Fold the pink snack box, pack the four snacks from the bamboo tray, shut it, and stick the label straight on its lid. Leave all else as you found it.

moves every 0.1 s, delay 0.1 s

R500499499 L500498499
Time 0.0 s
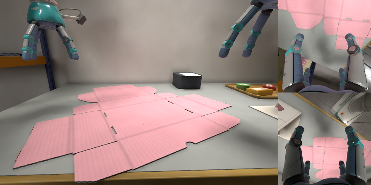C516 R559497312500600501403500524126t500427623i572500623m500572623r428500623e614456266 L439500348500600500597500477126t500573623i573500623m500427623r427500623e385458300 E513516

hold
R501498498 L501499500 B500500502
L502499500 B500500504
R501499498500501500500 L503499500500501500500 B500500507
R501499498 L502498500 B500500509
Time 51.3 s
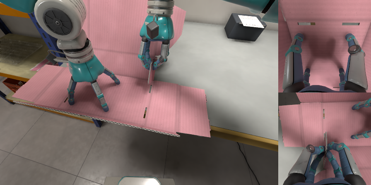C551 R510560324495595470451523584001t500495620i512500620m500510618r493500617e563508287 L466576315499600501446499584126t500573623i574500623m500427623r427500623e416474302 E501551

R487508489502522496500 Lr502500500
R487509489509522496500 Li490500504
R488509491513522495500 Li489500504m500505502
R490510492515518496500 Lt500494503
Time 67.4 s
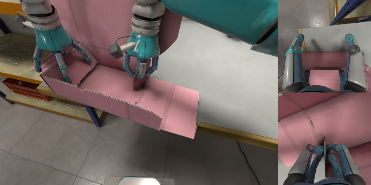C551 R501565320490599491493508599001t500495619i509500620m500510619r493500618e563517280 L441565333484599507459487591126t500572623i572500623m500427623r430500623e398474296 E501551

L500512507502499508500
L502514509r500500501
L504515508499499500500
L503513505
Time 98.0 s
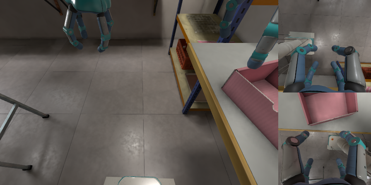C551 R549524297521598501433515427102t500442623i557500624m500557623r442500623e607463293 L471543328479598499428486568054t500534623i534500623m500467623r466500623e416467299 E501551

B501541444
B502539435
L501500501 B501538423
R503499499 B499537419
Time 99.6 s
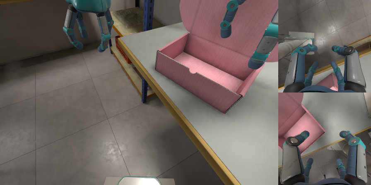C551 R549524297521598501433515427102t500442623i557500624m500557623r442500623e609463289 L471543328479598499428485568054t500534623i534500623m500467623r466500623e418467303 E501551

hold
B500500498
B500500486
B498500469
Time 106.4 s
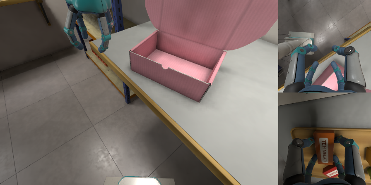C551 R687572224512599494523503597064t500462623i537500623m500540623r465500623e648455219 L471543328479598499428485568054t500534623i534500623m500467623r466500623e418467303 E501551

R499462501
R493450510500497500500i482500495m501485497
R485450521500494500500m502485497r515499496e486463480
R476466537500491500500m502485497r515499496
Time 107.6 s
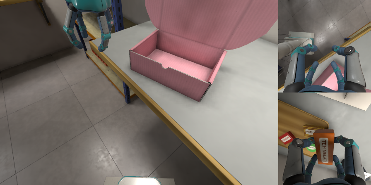C551 R655548272514599499481503598064t500462623i537500623m500540623r465500623e645444219 L471542328479598499428485568054t500534623i534500623m500467623r466500623e418467303 E501551

R453497547500483501500i482499495m503485497r515499496
R448497539500482500500i482499495m503485497r515498496
R442498532500480500500i482499495m503485497r515498496e499520530
R438498524501479500500i482499495m503485497r515498496e496518532
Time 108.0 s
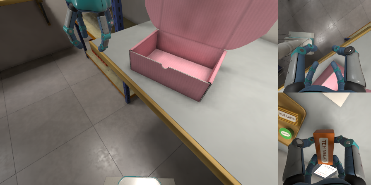C551 R634547291514599502456504590064t500462623i537500623m500540623r465500623e647454230 L471543328479598499428485568054t500534623i534500623m500467623r466500623e418467302 E501551

R436498518501479500500i482499495m503485497r515498496
R435499513500478500500i482499495m503485497r515498496
R435499512500478501500i482499495m503485497r515498496
R435498514500478501500i482498495m503485497r515498496
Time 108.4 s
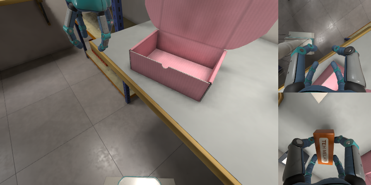C551 R607547299512599507430504571064t500462623i537500623m500540623r465500623e645462244 L471542328479598499428485568054t500534623i534500623m500467623r466500623e418467303 E501551

R435498516500479500500i482498495m503486497r514498496
R437498521500479500500i482498495m503486497r514498496e470521549
R439498527500480501500i482498495m504486497r514498496e464518549
R443498533500481501500i482498495m504486497r514498496e462515545
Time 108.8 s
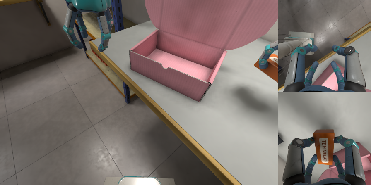C551 R579547308509599510411504546064t500463623i537500623m500540623r465500623e636473263 L471543328479598499428485568054t500534623i534500623m500467623r466500623e418467302 E501551

R446498537500481500500i482498495m504486497r514498496e457513543
R448497541501482500500i483498495m504486497r514498496e453509540
R449497542501483500500i483498495m504486497r514498496
R449497542501483501500i483498495m504486497r514498496
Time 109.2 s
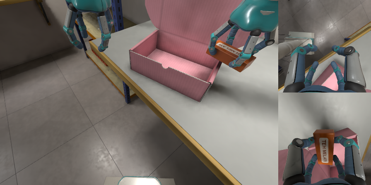C551 R556547325506599512402504520064t500463623i537500623m500540623r465500623e618478282 L471543328479598499428485568054t500534623i534500623m500467623r466500623e418467302 E501551

R449497542500482501500t500510497i483498495m504486497r514498496
R449496543500482500500i483498495m504486497r514498496
R451499542501483500500i483498495m504486497r513498496
R462515535501487500500i483498496m504486497r513498496
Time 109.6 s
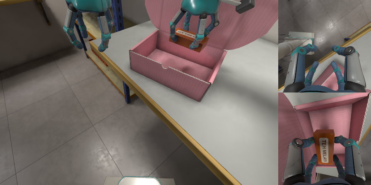C551 R534546343503599513400504494063t500463623i537500623m500540623r465500623e594480294 L471543328479598499428485568054t500534623i534500623m500467623r466500623e418467302 E501551

R475534526501491500500i483498496m504486497r513498497
R489546514501495500500i483498496m504486497r513498497
R498549505i483498496m504486497r513498497
R502540501i483498496m504486497r513498497
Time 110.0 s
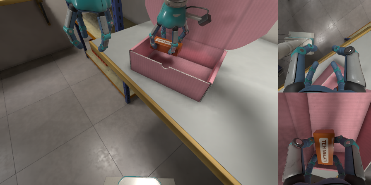C551 R524562353501599513402504482063t500463623i537500623m500540623r465500623e574487296 L471543328479598499428485568054t500534623i534500623m500467623r466500623e418467302 E501551

R502526499i483498496m505486497r513498497
R501511499i483498496m505486497r513498497
Ri483498496m505486497r513497497
Ri483498496m505487498r513497497
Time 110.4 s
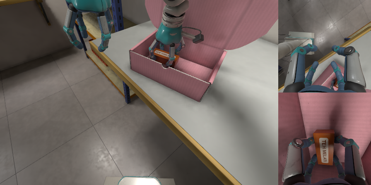C551 R525571353501599514402504482063t500463623i537500623m500539623r465500623e569494294 L471543328479598499428485568054t500534623i534500623m500467623r466500623e418467303 E501551

Ri483498496m505487497r513497497
R501501499t500508498i487498497m503490498r510498498
Rt500503500i495499500m501496500r503499500
Rt500499500i501500500m500501500r499500500
Rt500498500i502500500m500502500r498500500
Rt500497500i503500500m500503500r497500500
Rt500496500i504500500m500504500r496500500
Rt500487500i514500500m500513500r484500500
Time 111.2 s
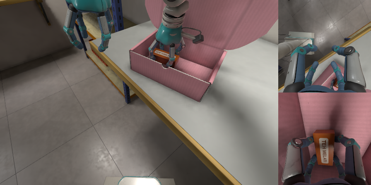C551 R525572353501599514402504482070t500460623i540500623m500543623r462500623e569494294 L471543328479598499428485568054t500534623i534500623m500467623r466500623e418467302 E501551

Rt500485500i516500499m500515500r483500500
Rt500490500i512500499m500509500r487500500
Ri508500499m500503500
Rm500499500
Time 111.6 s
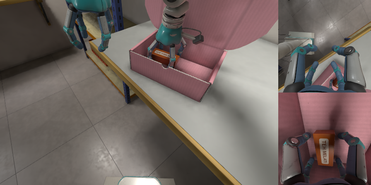C551 R525572353501599514402504482095t500446623i553500623m500555623r447500623e569495294 L471543328479598499428485568054t500534623i534500623m500467623r466500623e418467302 E501551

Ri501500500
hold
Ri499500500
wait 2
R500497499
R500493499
R499484499
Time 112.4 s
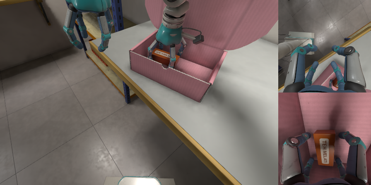C551 R525571353501599514402504482094t500447623i554500623m500554623r446500623e569494294 L471543328479598499428485568054t500534623i534500623m500467623r466500623e418467302 E501551

R499462500e513478508
R502444498e522467510
R515448487500504500500
R528464474500509500500
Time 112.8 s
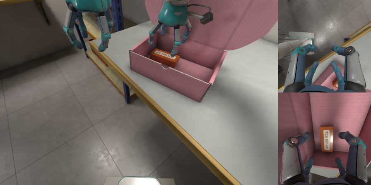C551 R526555352501599514402504483094t500447623i554500623m500554623r446500623e575486296 L471543328479598499428485568054t500534623i534500623m500467623r466500623e418467302 E501551

R541481464499514501500
R547492457499516501500
R550498454500517500500
R550498453500517500500
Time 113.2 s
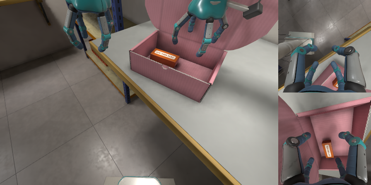C551 R544548337503599514400503504094t500447623i554500623m500554623r446500623e599481292 L471543328479598499428485568054t500534623i534500623m500467623r466500623e418467302 E501551

R549498453499517501500
R549498454499517501500e549490465
R551498456499517500500
R553498459500517500500
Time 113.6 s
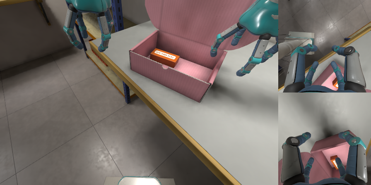C551 R565548317506599513404502529094t500447623i554500623m500554623r446500623e621478279 L471543328479598499428485568054t500534623i534500623m500467623r466500623e418467302 E501551

R556498465500518501500
R559499470500520501500
R562499477499521500500
R564498482499521500500
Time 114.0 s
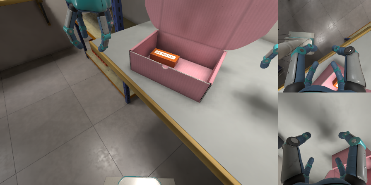C551 R590548303508599511416501555094t500447623i554500623m500554623r446500623e638471259 L471543328479598499428485568054t500534623i534500623m500467623r466500623e418467303 E501551

R565498485500521501500
R566499486500521501500
R566500486500521500500
R565500485500521500500
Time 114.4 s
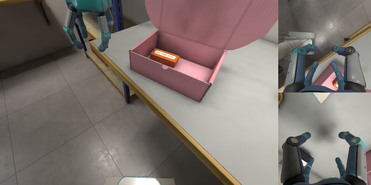C551 R618548297510599508437500578094t500447623i554500623m500554623r446500623e646461240 L471543328479598499428485568054t500534623i534500623m500467623r466500623e418467303 E501551

R564502482500522500500
R564504480500522500500
R562507477500522500500
R561510474501523500500
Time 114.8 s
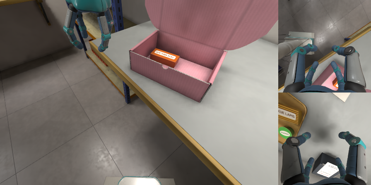C551 R646549289511599504465500594094t500447623i554500623m500554623r446500623e647454229 L471543328479598499428485568054t500534623i534500623m500467623r466500623e418467303 E501551

R560512472501524500500
R559512471500524501500
R558513470500523501500
R554513472500522500500
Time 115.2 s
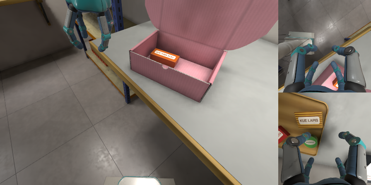C551 R671555277510599501500499600094t500447623i554500623m500554623r446500623e647453225 L471543328479598499428485568054t500534623i534500623m500467623r466500623e418467303 E501551

R534508482500514499500
R512502493
hold
hold
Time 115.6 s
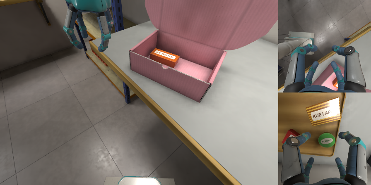C551 R683558271511599499517499599094t500447623i554500623m500554623r446500623e648457226 L471543328479598499428485568054t500534623i534500623m500467623r466500623e418467303 E501551

R501518500t500504500i495500500m500496500r504500500e500511509
R503535500t500512500i487500500m500488500r512500500
R502533501i487500500r512500500
R501520499i487500500m500488500r512500500
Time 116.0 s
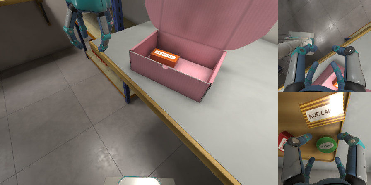C551 R684568271511599499517499599082t500453623i547500623m500548623r452500623e648462229 L471543328479598499428485568054t500534623i534500623m500467623r466500623e418467303 E501551

R500508499t500504500i488500500m500488500r512500500
R500502499t500505500i488500500m500488500r512500500
R500500500t500511500i488500500m500488500r512500500
Rt500512500i488500500m500488500r512500500
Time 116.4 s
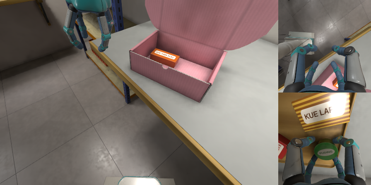C551 R684572271511599499517499599061t500460623i534500623m500535623r465500623e648467231 L471543328479598499428485568054t500534623i534500623m500467623r466500623e418467303 E501551

Rt500512500i499500500m500499500r501500500
Rt500501500i497500499m500497499r503500499
Rt500502499i491500497m500490497r510500497
Rt500505497i484500495m500483494r516500494
Rt500509496i483500494m500482494r518500494
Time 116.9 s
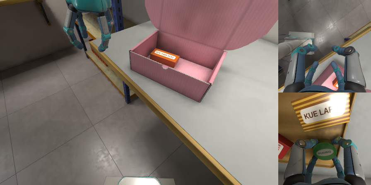C551 R684572271511599499517499599051t500468623i532500623m500532624r468500624e648467231 L471543328479598499428485568054t500534623i534500623m500467623r466500623e418467303 E501551

hold
Rm500484495r516500495
Rt500508498i484500495
hold
hold
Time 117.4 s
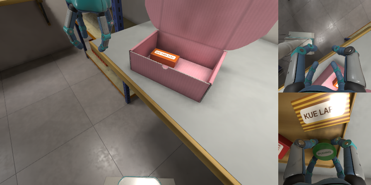C551 R684572271511599499517499599049t500469622i530500623m500531623r469500623e648467231 L471543328479598499428485568054t500534623i534500623m500467623r466500623e418467303 E501551

R500480500
R498461501
R490449504500496501500
R478449509500491501500
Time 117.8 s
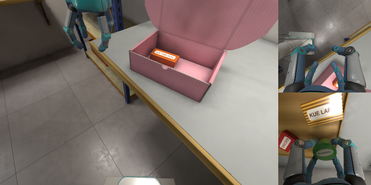C551 R683561272511599499516499599049t500469622i530500623m500531623r469500623e648461228 L471543328479598499428485568054t500534623i534500623m500467623r466500623e418467303 E501551

R462464518500485500500
R447483525500479500500
R441494528500477501500
R440496528500477501500
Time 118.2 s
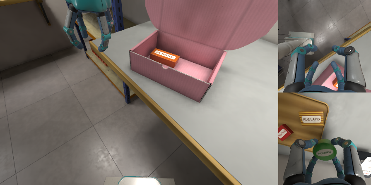C551 R666549280511599502491499600049t500469622i530500623m500531623r469500623e647450224 L471543328479598499428485568054t500534623i534500623m500467623r466500623e418467303 E501551

R439496526500477500500
R437496523500477500500
R437497520500477501500
R436498518500478501500e498512524
